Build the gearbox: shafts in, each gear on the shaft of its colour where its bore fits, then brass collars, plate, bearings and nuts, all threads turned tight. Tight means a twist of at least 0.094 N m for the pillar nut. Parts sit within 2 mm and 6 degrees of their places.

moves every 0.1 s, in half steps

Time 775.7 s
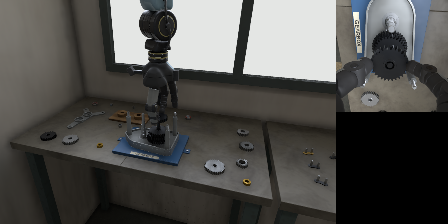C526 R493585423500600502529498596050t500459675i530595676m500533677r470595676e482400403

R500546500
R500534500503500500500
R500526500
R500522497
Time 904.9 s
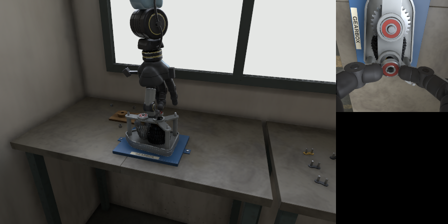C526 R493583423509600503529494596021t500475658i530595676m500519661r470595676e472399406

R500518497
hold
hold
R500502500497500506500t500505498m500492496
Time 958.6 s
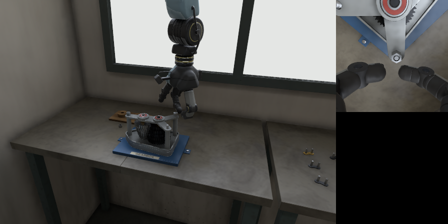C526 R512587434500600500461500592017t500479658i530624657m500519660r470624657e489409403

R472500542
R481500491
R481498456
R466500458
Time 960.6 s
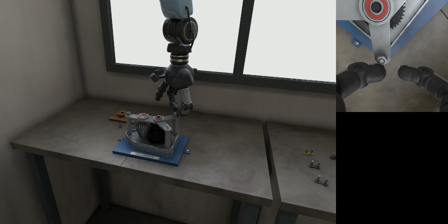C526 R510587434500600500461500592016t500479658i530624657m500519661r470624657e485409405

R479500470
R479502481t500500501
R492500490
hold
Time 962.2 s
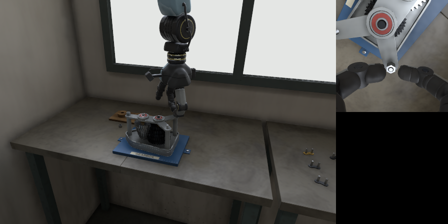C526 R507586430500600500472500596016t500479658i530624657m500519661r470624657e484406404

R501500499t500501500m500498499
Rt500505500m500494499
hold
Rm500495500
Rt500504500m500495500
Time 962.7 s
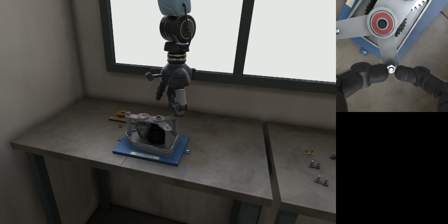C526 R507586430500600500472500596006t500484658i530624657m500513660r470624657e485406404

Rt500499500m500495500
Rt500501499m500496498r500499501
Rt500506496i500494505m500488493r500495504
Rt500512492i500493506m500482487r500493506
Rt500513492i500493506m500479486r500492506
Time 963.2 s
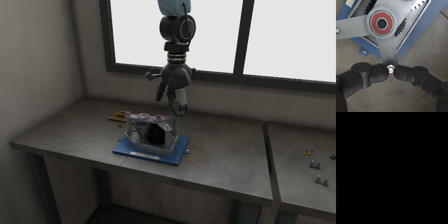C526 R507586430500600500472500596005t500483658i530619661m500512660r470620661e484406404

R501500499500504500500t500515492i500492506m500478485r500492506
R501500499500530500500i500492506r500492506
R501500499500560500500i500492506m500477485r500492505
R501500499500576500500i500492505r500492505
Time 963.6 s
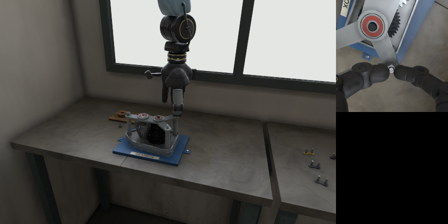C526 R507585430500600500498500600005t500484658i530611668m500513661r470610668e483406405

R500500500500580500500i500492505r500492505e467506516
R501502499501580499500i500492505r500492505
R501502499501574499500i500492505r500492504
R500502500500548500500i500493504m500476484r500492504
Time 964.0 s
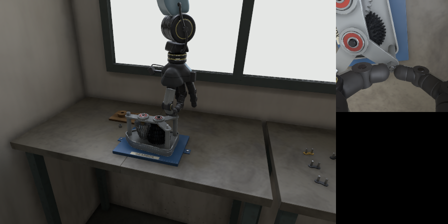C526 R508585430500600500549500587006t500484658i530602674m500513661r470601673e477407407

R500502500500520500500i500496502r500492504
hold
Ri500498500m500476483
hold
R500502500t500507496i500499500m500487493r500501500
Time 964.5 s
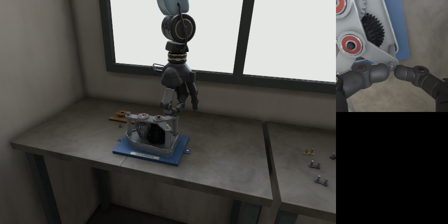C526 R508585430500600500552500585006t500484659i530597675m500513661r470594676e476407408

Rt500499500i500502500m500499500
Rm500501500
Rt500499500i500501500
Rt500499500m500502500
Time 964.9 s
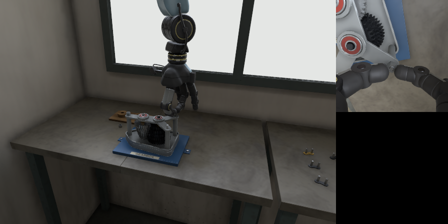C526 R508586430500600500552500585007t500483658i530599675m500514661r470596676e476407408

R500498500t500497500i500505497m500503500r500507496
Rt500495500i500514491m500506499r500516491
Rt500496500i500516490m500504499r500518489
Ri500516489r500518488
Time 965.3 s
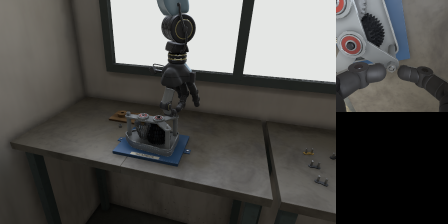C526 R508586430500600500552500585016t500479659i530612667m500518661r470611668e476407408

Ri500514490r500514490
Rt500500499i500510492r500510492
R500498500r500507495
R492488503500494500500t500498500i500503497m500503500
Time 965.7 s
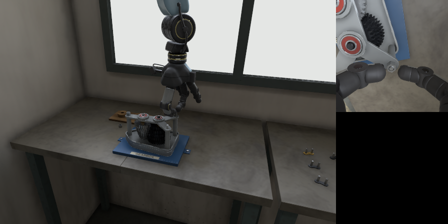C526 R508585430500600500552500586016t500479658i530623658m500519661r470623658e476407408

R478472509500484500500t500496500m500504499
R458468519500466500500
R440476527500446500500
R428488534499434499500m500501500
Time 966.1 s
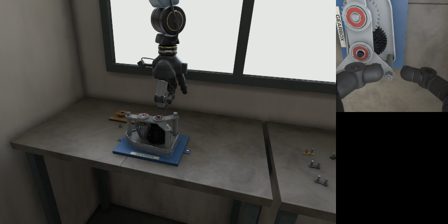C526 R498580435500600501526499597023t500476658i530624657m500522660r470624657e471402407

R425496537499430499500e447496514
R422504537499428501500e451504515
R424512536499428501500e461512513
R428522534500428500500e468520514
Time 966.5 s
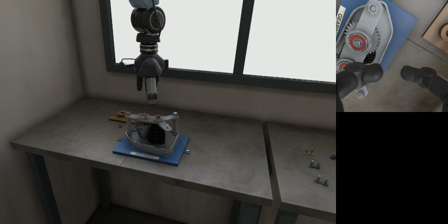C526 R483581442500600500475500597024t500475658i530624657m500522660r470624657e462402410

R429532533500428500500e471530517
R433540531500430500500e473536518
R435546530501430501500e475542518
R438550530501430501500e478548518
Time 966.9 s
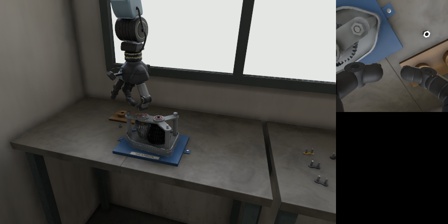C526 R469590448500600500431500572024t500475658i530624657m500522660r470624657e455409414

R440552530500430500500
R439554528500428500500
R440554527501428501500
R447550525501434501500
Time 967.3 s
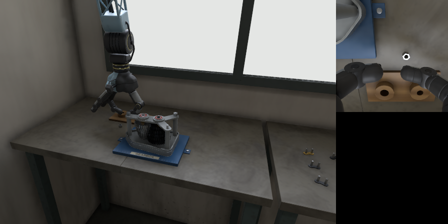C526 R457601454500600500404500530024t500475658i530624657m500522660r470624657e451420417

R456542522501444501500
R467528516501462501500
R483514506
R499502501501496499500
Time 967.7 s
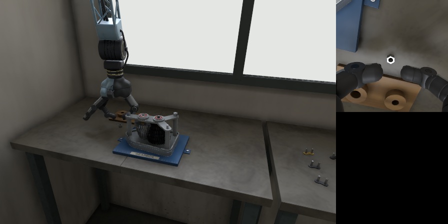C526 R451606457500600500400500507024t500475658i530624657m500522660r470624657e449427419

hold
hold
R501516499500490500500
R501532499500482500500
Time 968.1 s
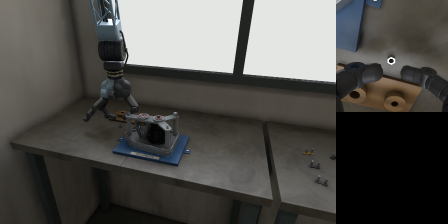C526 R451608457500600500400500502024t500475658i530624657m500522660r470624657e448428419

R501540499500484500500
R500534500
R500520500
hold
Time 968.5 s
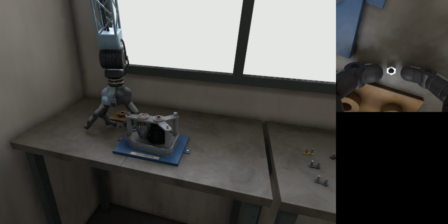C526 R451614456501600500400501498024t500475658i530624657m500522660r470624657e449435420

R501498501501500501500
Rt500502500m500499500
Rt500506500m500495500
R499500499
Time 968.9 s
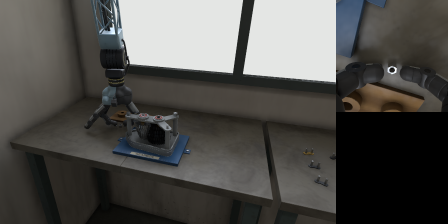C526 R452613457500600500400500498021t500477658i530624657m500521660r470624657e450434420

Rm500495500
Rt500503500m500495500
Rt500503500m500495500
Rt500503500m500495500
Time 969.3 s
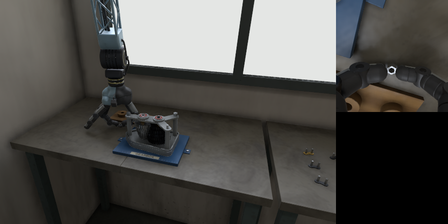C526 R452614457500600500400500498009t500482658i530624657m500514660r470624657e450434420

Rt500504500m500495500
Rt500504500m500495500
Rt500500499m500499500
Rt500501498i500498502m500497498r500498502
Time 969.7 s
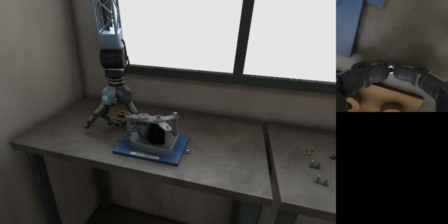C526 R452613457500600500400500498006t500483658i530624657m500512661r470624657e450434420

Rt500502498i500493506m500495497r500493506
hold
R500500500t500504498i500492506m500494497r500492506
Ri500492506r500492506
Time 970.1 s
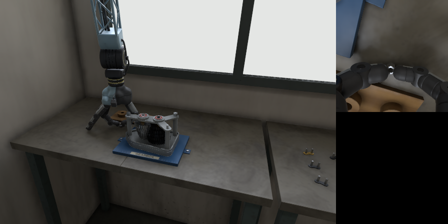C526 R452614457500600500400500498006t500483658i530617663m500512660r470616664e450434420

Ri500492506r500492506
Ri500492505r500492505
Ri500492505r500492505
R501492499i500492505r500492505
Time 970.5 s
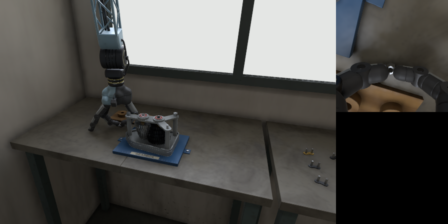C526 R451613457500600500400500498006t500483658i530609669m500512660r470609669e450434420

R504480496i500492505r500492505
R508466494500506500500i500492505r500492505
R512458487499518499500i500493504
R519448482499538499500
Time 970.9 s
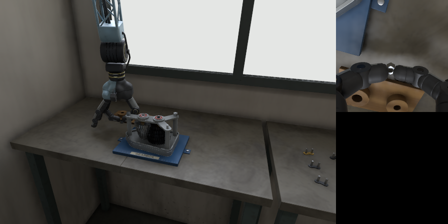C526 R453606455500600500400500506006t500483658i530599675m500512660r470600675e451428419

R524438473500556500500
R530430470500566500500
R533430467500570500500
R531432469500572500500e498432482
